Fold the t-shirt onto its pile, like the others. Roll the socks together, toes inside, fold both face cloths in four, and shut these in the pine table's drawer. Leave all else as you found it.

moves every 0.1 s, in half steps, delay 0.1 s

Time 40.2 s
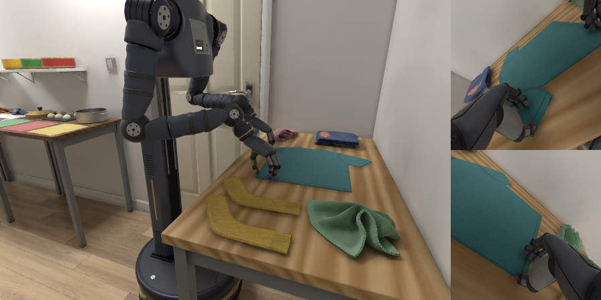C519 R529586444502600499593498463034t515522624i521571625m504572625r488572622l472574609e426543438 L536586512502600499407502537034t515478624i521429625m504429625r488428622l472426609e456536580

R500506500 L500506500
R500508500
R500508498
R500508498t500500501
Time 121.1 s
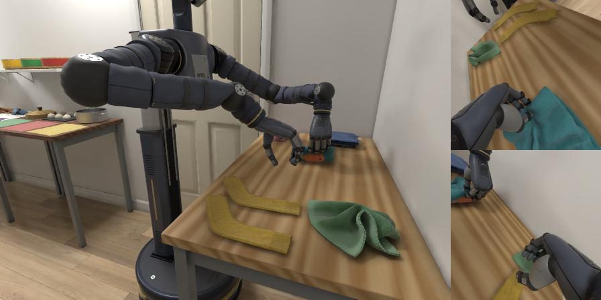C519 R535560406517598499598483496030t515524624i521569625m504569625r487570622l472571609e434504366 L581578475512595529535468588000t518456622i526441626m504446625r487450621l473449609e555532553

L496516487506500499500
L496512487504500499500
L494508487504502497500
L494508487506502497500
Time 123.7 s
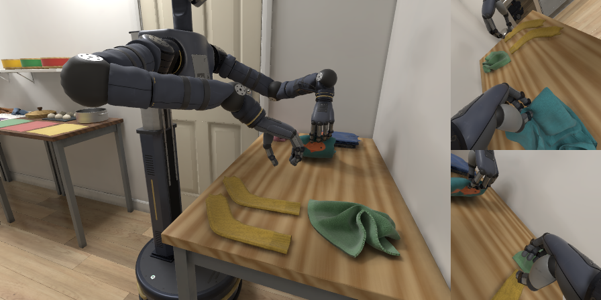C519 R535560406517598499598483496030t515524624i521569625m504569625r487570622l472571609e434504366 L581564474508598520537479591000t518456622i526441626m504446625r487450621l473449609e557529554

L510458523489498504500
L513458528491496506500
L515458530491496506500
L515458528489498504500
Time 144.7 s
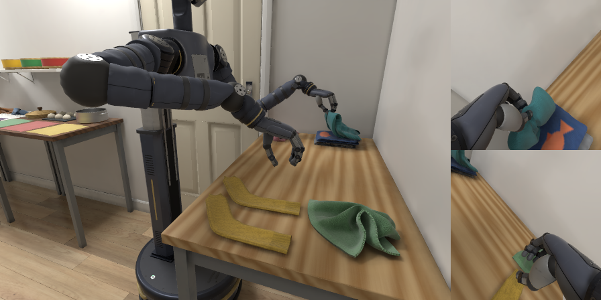C519 R535560406517598499598483496030t515524624i521569625m504569625r487570622l472571609e434504366 L619555542530591471434541563000t519454622i516440626m504447625r487451621l473449609e522560578

L485528507497496496500
L487528506497498496500e470518489
L487526506497498496500
L485528505497496496500
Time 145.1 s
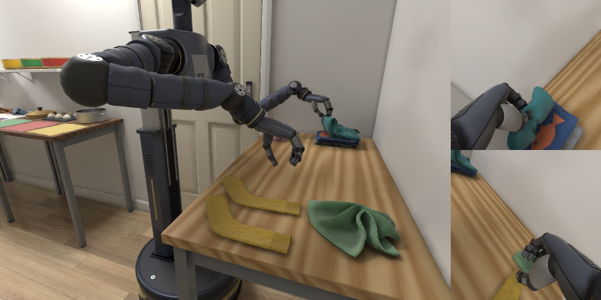C519 R535560406517598499598483496030t515524624i521569625m504569625r487570622l472571609e434504366 L615561543532590470434544561000t519454622i516440626m504447625r487451621l473449609e516563577

L487528506497496496500
L489526504498498498500
L492524503498498498500
L494522503498496498500
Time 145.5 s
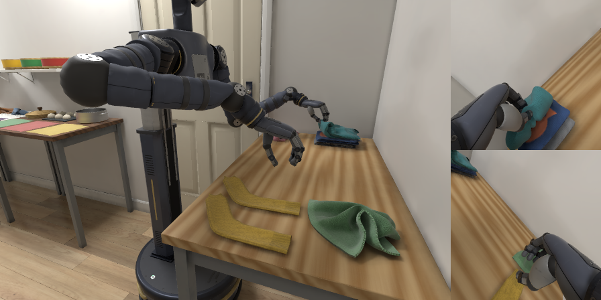C519 R535560406517598499598483496030t515524624i521569625m504569625r487570622l472571609e434504366 L612567544535589469433546558000t519454622i516440626m504447625r487451621l473449609e509566575

L494522503497496496500
L492522501
L494522501498498498500
L496514501
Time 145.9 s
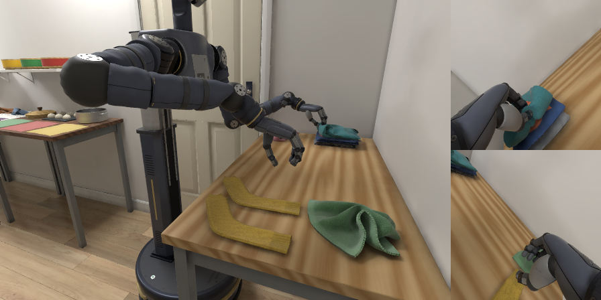C519 R535560406517598499598483496030t515524624i521569625m504569625r487570622l472571609e434504366 L611571545538587469433549556000t519454622i516440626m504447625r487451621l473449609e505568574

L500506500500498500500
hold
L500500500
hold
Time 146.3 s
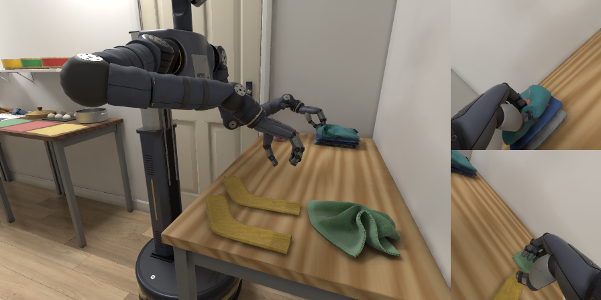C519 R535560406517598499598483496030t515524624i521569625m504569625r487570622l472571609e434504366 L611573545538587469432549555000t519454622i516440626m504447625r487451621l473449609e503568574

hold
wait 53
L498500500503506495500
L496500501505510493500
L496502501505510493500
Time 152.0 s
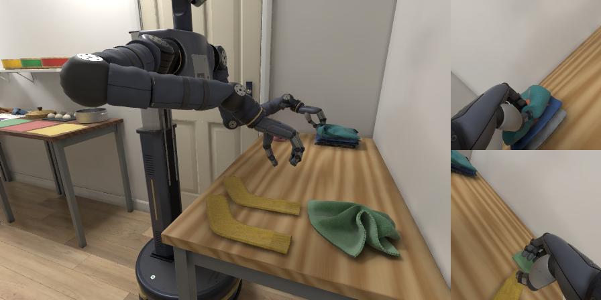C519 R535560406517598499598483496030t515524624i521569625m504569625r487570622l472571609e434504366 L611573545539587469435550557000t519454622i516440626m504447625r487451621l473449609e503568574

L496502501507512493500
L496500501507512493500
L496500501507512493500
L496500501507512493500
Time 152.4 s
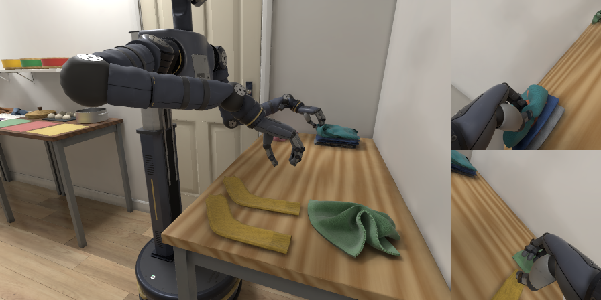C519 R535560406517598499598483496030t515524624i521569625m504569625r487570622l472571609e434504366 L610573545541586470443550565000t519454622i516440626m504447625r487451621l473449609e504567577

L496500501505510491500
L496502501505510491500
L496500501507512493500
L496500503507512493500
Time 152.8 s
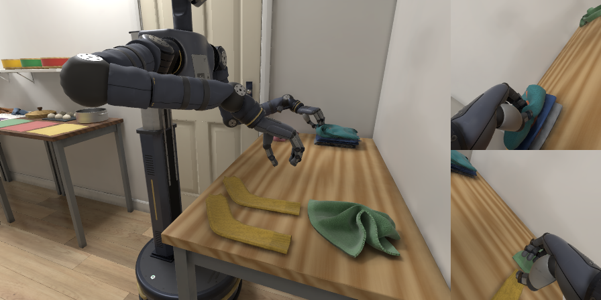C519 R535560406517598499598483496030t515524624i521569625m504569625r487570622l472571609e434504366 L609573545544585470452550572000t519454622i516440626m504447625r487451621l473449609e503567579

L496500501507512493500
L494500501507512493500
L494500501507512493500
L496502501505510493500
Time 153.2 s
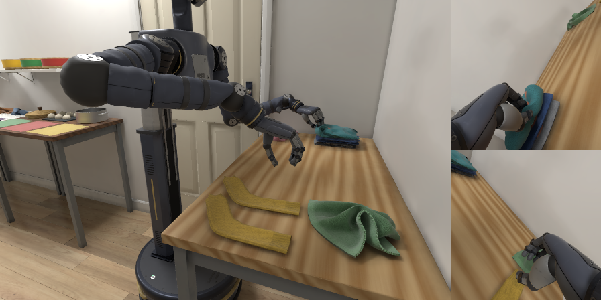C519 R535560406517598499598483496030t515524624i521569625m504569625r487570622l472571609e434504367 L608573546546584471462549579000t519454622i516440626m504447625r487451621l473449609e504566581

L496502501505510493500t500476487
hold
hold
hold
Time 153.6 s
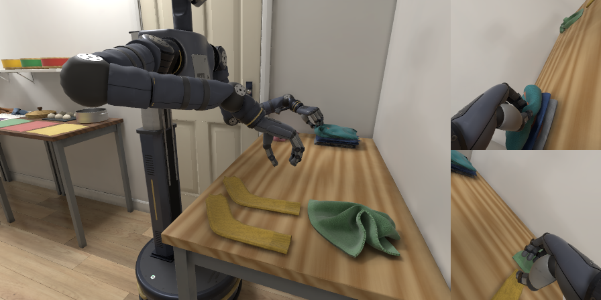C519 R535560406517598499598483496030t515524624i521569625m504569625r487570622l472571609e434504366 L608574546548583470468548582000t519454622i516440626m504447625r487451621l473449609e504565583

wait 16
L500498500502498502500t500479489i504521492m501507496r500499500
L498498500503496506500t498491496i504516494m500502498r500495501l499496500
L498498500503494508500t496506501i503506498m500496500r500492500l499491500
L498498500503494506500t493511503i501501499m499493501r500490500l500493500
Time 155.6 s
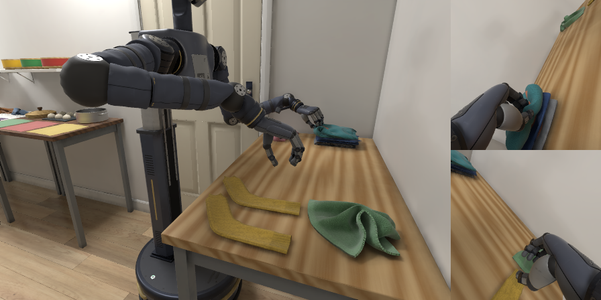C519 R535560406517598499598483496030t515524624i521569625m504569625r487570622l472571609e434504366 L607573546546584472465546582000t521455622i521440627m504447624r487449622l472447609e504565583

L498498500503494506500t493514503i501498499m500490502r501492500l500492500
L498500500503494508500t494512502i501497499m500493501r500494500l501494500
L498498500503496508500t497511500i500495499m500495500r500495500l500493500
L498498500503496506500t500503500i500497500l500496500
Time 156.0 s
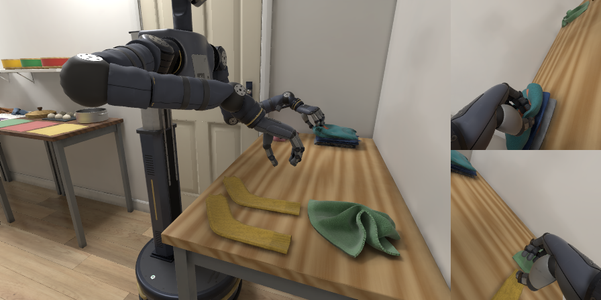C519 R535560406517598499598483496030t515524624i521569625m504569625r487570622l472571609e434504366 L607573546543587477459542581016t514469625i521439625m504438626r487439621l473437609e505565584

L500498500503494506500t501502500i500496501m500497500r500495500l500495500
L498498498501494506500t502501500i500496501m500496500r500495500l500495500
L498498500503494506500t501503500i500496500m500496500r500495500
L498500500503494508500t501502500
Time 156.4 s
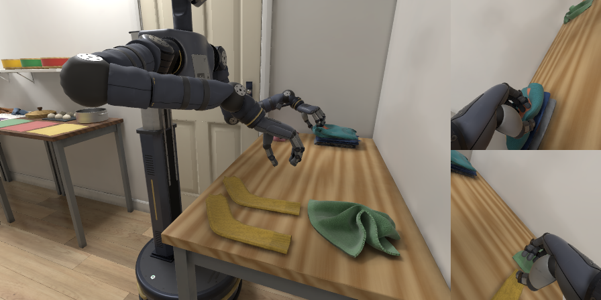C519 R535560406517598499598483496030t515524624i521569625m504569625r487570622l472571609e434504366 L606573546540590480454538580024t515473625i521434626m504434625r487433621l473431609e505564584

L500498500503494508500t500504500i500496500m500496500r500496500l500497500
L500498500503494508500l500497500e505502493
L498498500504490511500r500498500
L494498501505486515500
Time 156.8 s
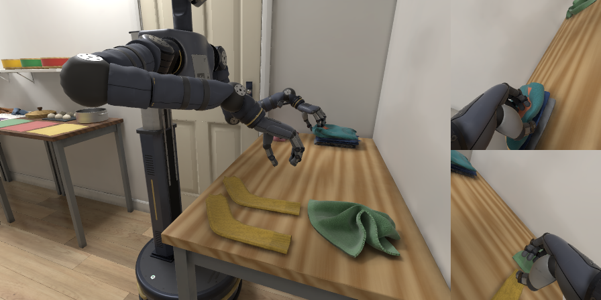C519 R535560406517598499598483496030t515524624i521569625m504569625r487570622l472571609e434504366 L606573546535592484448533579031t515476625i521430626m504430625r487429621l473428609e506564584

L494496499507484517500
L496496499507482519500
L496496501505482519500
L494496501505484519500
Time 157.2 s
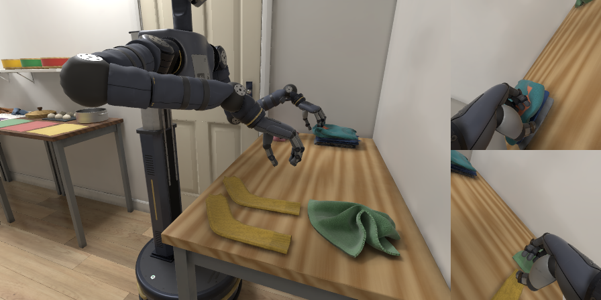C519 R535560406517598499598483496030t515524624i521569625m504569625r487570622l472571609e434504366 L605572547523597492434521572032t515477625i521430626m504429625r487429621l473427609e509564583

L496496501507484519500
L496498501507484519500
L492498501505484515500
L488498502504486513500
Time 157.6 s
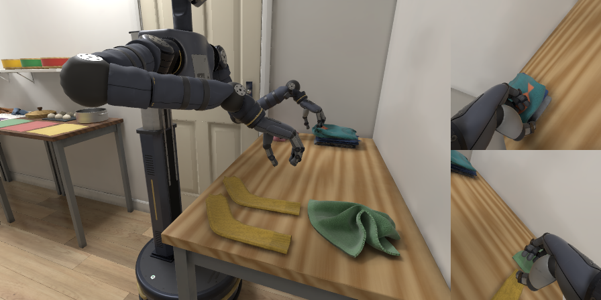C519 R535560406517598499598483496030t515524624i521569625m504569625r487570622l472571609e434504366 L603572547510600499424508564032t515477625i521430626m504429625r487429621l473427609e513562582

L486500500504488513500
L486500502504488513500
L488500502504488513500
L488498502504488513500
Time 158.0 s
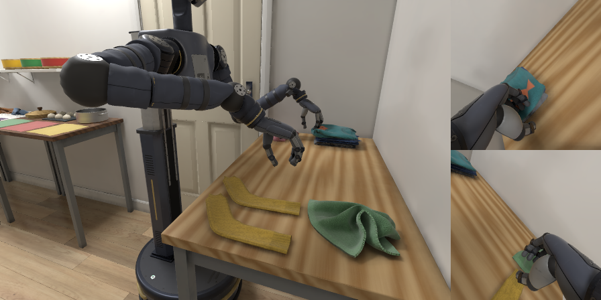C519 R535560406517598499598483496030t515524624i521569625m504569625r487570622l472571609e434504366 L600572548499600503417498556033t515477625i521430626m504429625r487429621l473427609e515562581

L494482499502488510500
L500466498500486502500
L502460498500486500500
L502460498500486500500
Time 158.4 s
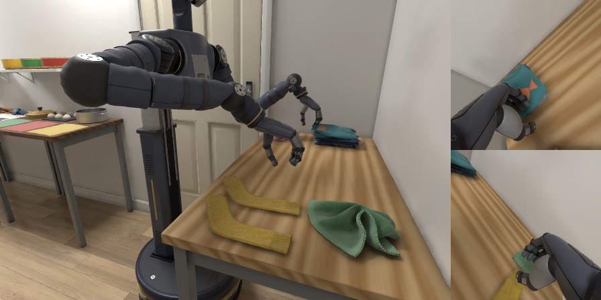C519 R535560406517598499598483496030t515524624i521569625m504569625r487570622l472571609e434504366 L598567547494600503412493547033t515477625i521430626m504429625r487429621l473427609e518561580

L504460497500484500500
L504464497500486500500e522494484
L502478498500492500500
hold
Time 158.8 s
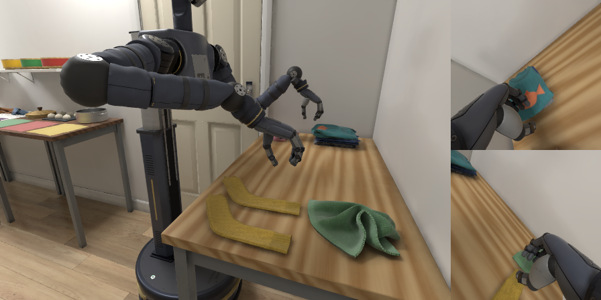C519 R535560406517598499598483496030t515524624i521569625m504569625r487570622l472571609e434504366 L599559547494600503408493538033t515477625i521430626m504429625r487429621l473427609e523559578

hold
hold
Lt505498500i500496500
Lt528486498i501477500m500488503r500495501l500499500
Lt547465485i503454492m500465503r499478502l497491499
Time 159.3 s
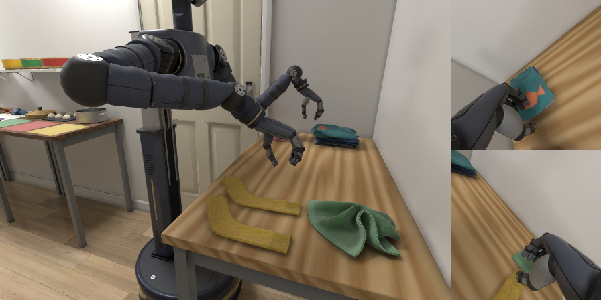C519 R535560406517598499598483496030t515524624i521569625m504569625r487570622l472571609e434504366 L599559547494600503408493537033t517476625i521428626m504429625r487429621l473427609e523559577

Lt548447469i505437475m500436490r497454496l493479496
Lt523438456i504452474m501437480r496442484l490463487
Lt497449461i502475483m501453475r497454480l491464482
Lt486469475i501491492r498475483l495475484
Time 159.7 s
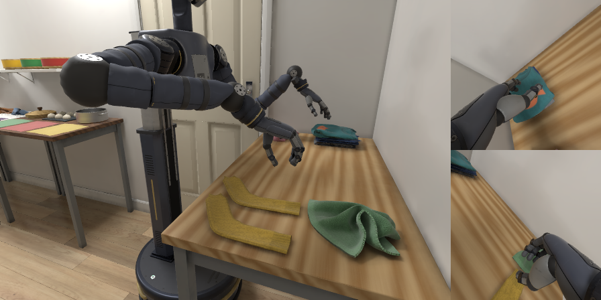C519 R535560406517598499598483496030t515524624i521569625m504569625r487570622l472571609e434504366 L599559547494600503408493538040t572418590i526364604m504362616r484376615l464399603e523559577

Lt489487491i501495495m500490491r499489491l498488490
Lt493496499r499492492l499493493
L505504495499496494500l499495495
L512514488499486484500t497499500m500499498r500499498
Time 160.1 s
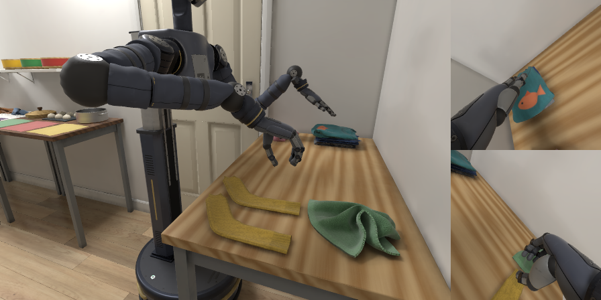C519 R535560406517598499598483496030t515524624i521569625m504569625r487570622l472571609e434504367 L599559547495600503407494537030t557397574i527357597m505346602r482357600l461379588e523559577

L517522483498480476500m500498498r500501500
L519524479495480472500t501500500r500501500
L519522481495480472500t501500500r500496495
L519524481497480472500
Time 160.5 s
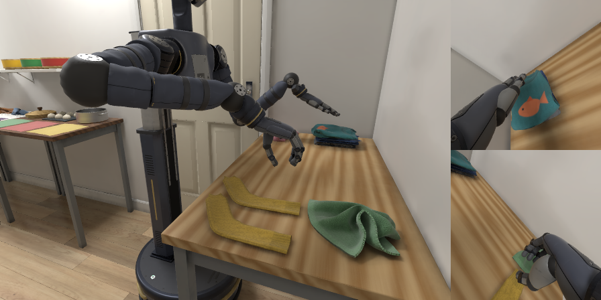C519 R535560406517598499598483496030t515524624i521569625m504569625r487570622l472571609e434504366 L604564543512599500404512524030t556396574i527357597m504345601r483361604l460377585e516564574

L519524481497480472500t499500500m500501501
L519524481495478472500
L519524479495478472500
L519526479497480472500m500501501e461514476
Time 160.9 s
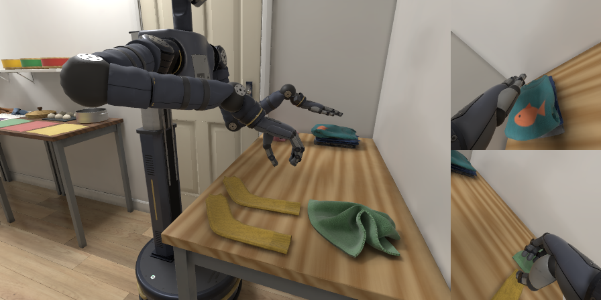C519 R535560406517598499598483496030t515524624i521569625m504569625r487570622l472571609e434504366 L609568538532595501406532507030t556396574i527357597m504346601r483358601l460377585e507569567

L519526481497480472500e469508487
L519524481497480472500e474508480
L515526483496484478500e482506487
L509528490e494500511
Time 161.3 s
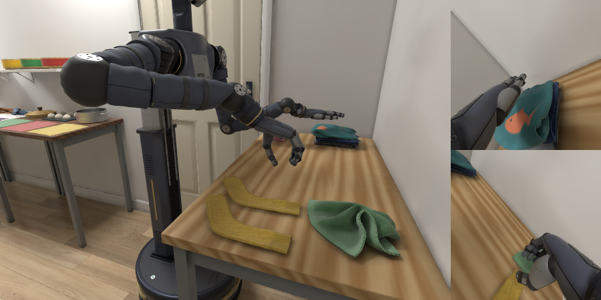C519 R535560406517598499598483496030t515524624i521569625m504569625r487570622l472571609e434504366 L614574534550586505414551493030t556396574i527357597m504347602r483358601l460377585e500572561

L502530498e503496528
L500530502e505494532
L502528500e504496524
L502528500e499498508
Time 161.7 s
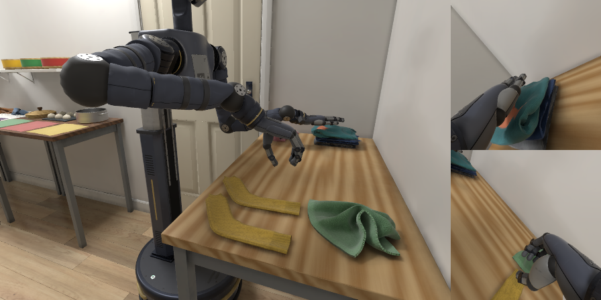C519 R535560406517598499598483496030t515524624i521569625m504569625r487570622l472571609e434504366 L615580533552585506416553491030t556396574i527357597m504347602r483358601l460377585e499571565

L502528498e494502499
L500528498
L500528500
L502528500
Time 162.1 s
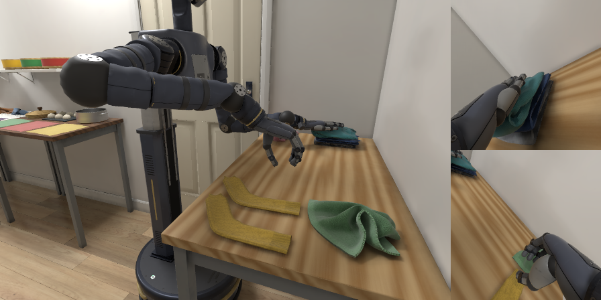C519 R535560406517598499598483496030t515524624i521569625m504569625r487570622l472571609e434504366 L615586533552585506415553491030t556396574i527357597m504347602r483358601l460377585e499571566

L502522500
Lr500501500
L500502500r500497496
Lr499496495
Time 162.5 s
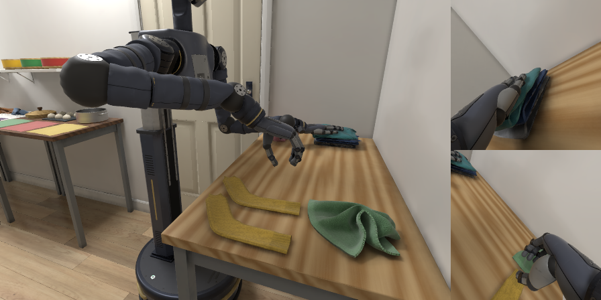C519 R535560406517598499598483496030t515524624i521569625m504569625r487570622l472571609e434504367 L615590533552585506415553491030t556396574i527357597m504347602r483359603l460377585e498572565

Lr499494492
Lr499495493
Lr500500499
L500502500
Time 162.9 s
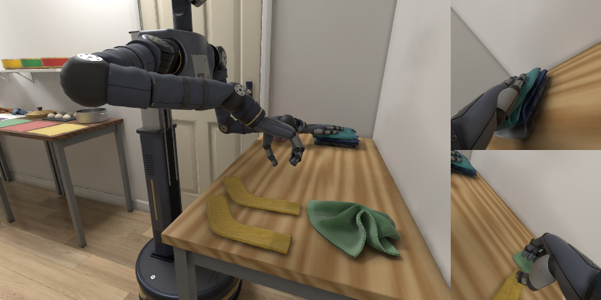C519 R535560406517598499598483496030t515524624i521569625m504569625r487570622l472571609e434504367 L615590533552585506415553491030t556396574i527357597m504347602r482356599l460377585e498572565

L500504500r500501500
L500506500r500496495
L500508502r500495493
L500510502t499500500r500495492
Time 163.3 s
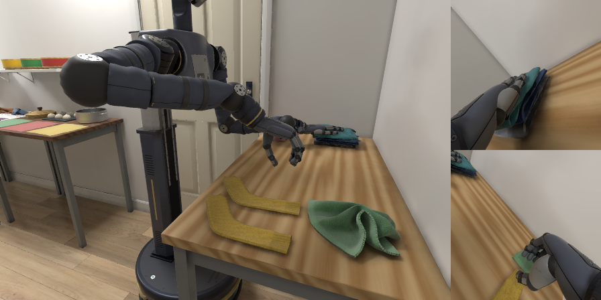C519 R535560406517598499598483496030t515524624i521569625m504569625r487570622l472571609e434504367 L615591533552585506416553491030t556396574i527357597m504347602r483359602l460377585e498572564

L500510500r500499497
Lr500499496
L500506500r500498496
Lr499497493l500500499
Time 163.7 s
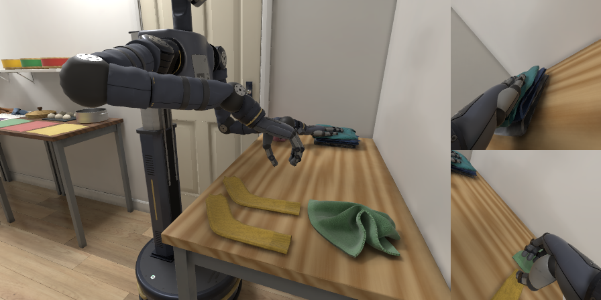C519 R535560406517598499598483496030t515524624i521569625m504569625r487570622l472571609e434504367 L615592533553585506416553491030t555396574i527356597m504347602r483356599l460377585e497572564

L502506502r499498496
L502506502i499500500r500500501
L500506500t499499500r500499501
L500506500t497499500i499501500r500500502
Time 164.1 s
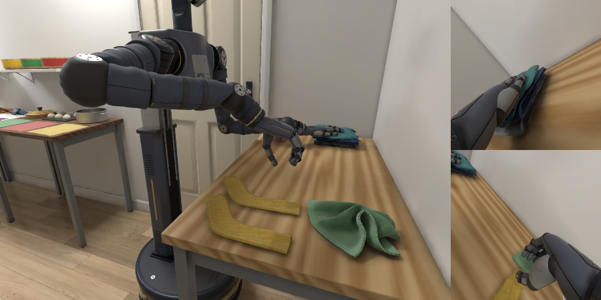C519 R535560406517598499598483496030t515524624i521569625m504569625r487570622l472571609e434504367 L615592533553585506416553491030t555396574i527356597m504346602r482354595l460377584e497572564

Lr500501502l499501501
Lt497499500
L500506502
Li500500501l500501501
Lt499500500
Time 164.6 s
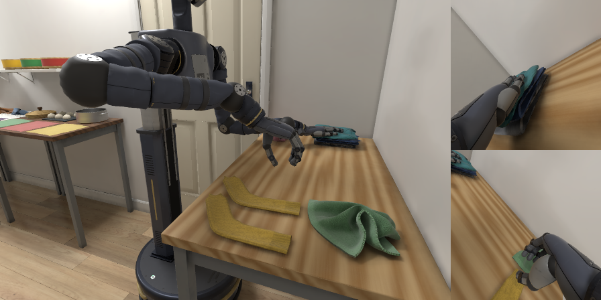C519 R535560406517598499598483496030t515524624i521569625m504569625r487570622l472571609e434504367 L615592533553585506416553491028t552395574i526357596m504346602r482355597l459377584e497572564

Ll501501501
Lr500501501
L500500500500500500500t499500501
L500490502i501501501l500500501e506496513
L500482502m500501500e510494521
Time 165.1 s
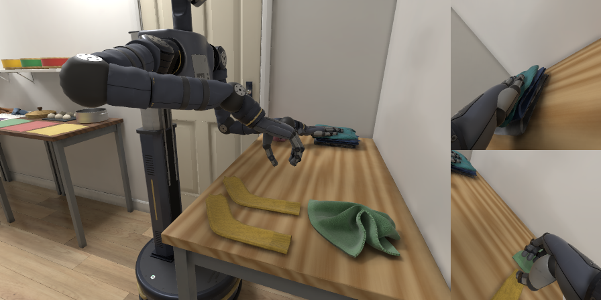C519 R535560406517598499598483496030t515524624i521569625m504569625r487570622l472571609e434504367 L615592533553585506416553491029t551395574i526356597m504346602r482355598l460378585e497572564

L500472502
L498468500t501500500i500500499
L498466500t504501500m500499500
L498466498500502500500t504501500l500500499
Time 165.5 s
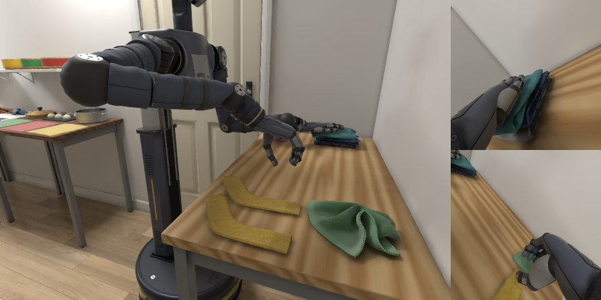C519 R535560406517598499598483496030t515524624i521569625m504569625r487570622l472571609e434504366 L615587533553585506416553491028t551395575i527357598m504347602r482355598l460377586e499571567

L488462490501508506500t503501500
L474460480500516512500
L467458475500520514500i500500501
L465458473501520516500
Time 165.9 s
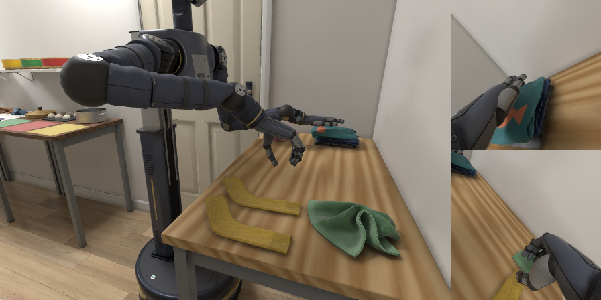C519 R535560406517598499598483496030t515524624i521569625m504569625r487570622l472571609e434504366 L612579531549587503413549496029t555396575i527357597m504346602r482355598l460378585e501570571

L465456473501520516500i500499500
L465458473501520516500
L457470465500522514500
L450480454502524512500
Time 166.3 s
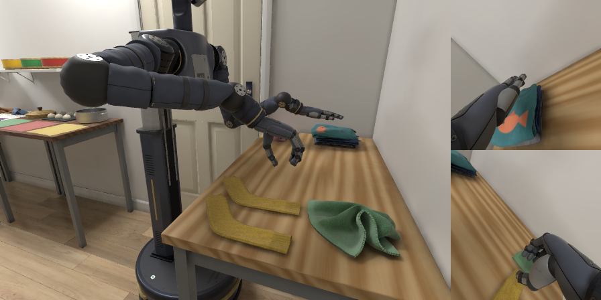C519 R535560406517598499598483496030t515524624i521569625m504569625r487570622l472571609e434504366 L604570525538592497408539510030t555396575i527356597m504346602r482355598l460377585e506567576

L445484449504526511500e514494510
L444484447504528510500
L444486447504528510500
L444486447504528511500
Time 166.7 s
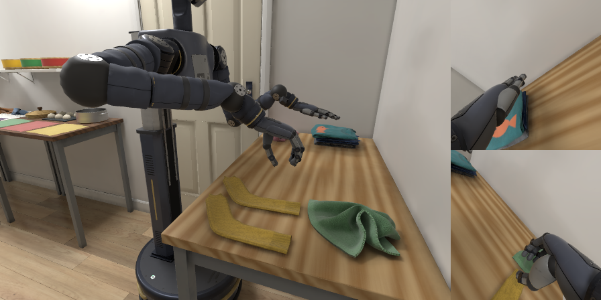C519 R535560406517598499598483496030t515524624i521569625m504569625r487570622l472571609e434504366 L592566513530595493409531529030t555396575i527356596m504346602r482355598l460377585e509566578

L444486447504526511500
L444484447504526511500
L444484447502528512500
L449486450502526510500
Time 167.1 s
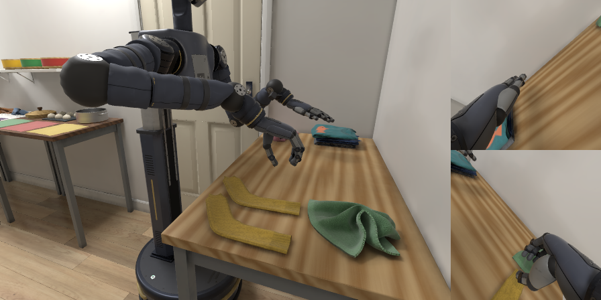C519 R535560406517598499598483496030t515524624i521569625m504569625r487570622l472571609e434504366 L579563501520598491415522548030t555396575i527356597m504346602r482355598l460377585e513565575

L466492469503516506500
L488496488501506504500
hold
hold
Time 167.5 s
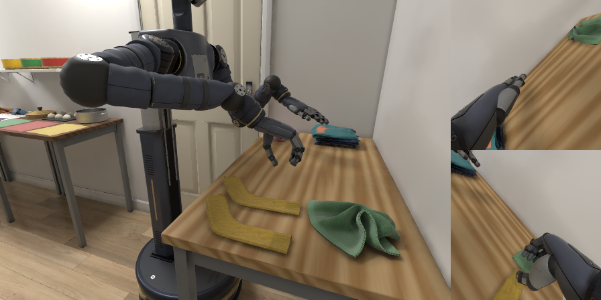C519 R535560406517598499598483496030t515524624i521569625m504569625r487570622l472571609e434504366 L571561494514599490421517559030t555396575i527356597m504346602r482355598l460377585e516565571

L500500502
hold
Lt502501500i499502502
Lt518516510i498509510m500505505r501501501l500500501
Lt522545528i496520518m500515513r502509509l502502503
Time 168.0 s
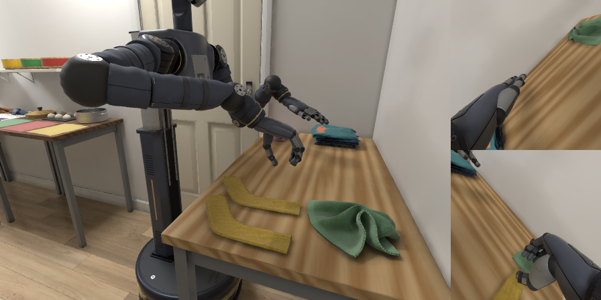C519 R535560406517598499598483496030t515524624i521569625m504569625r487570622l472571609e434504366 L571561494514599490421517559030t555396575i527356597m504346602r482355598l460377585e516565571

Lt504574544i495529522m500531520r503516514l505507508
Lt462591542i496528518m500537516r504532521l509513513
Lt441577524m500531510r503524514l509515514
Lt455547507i499510505r502516508l507511509
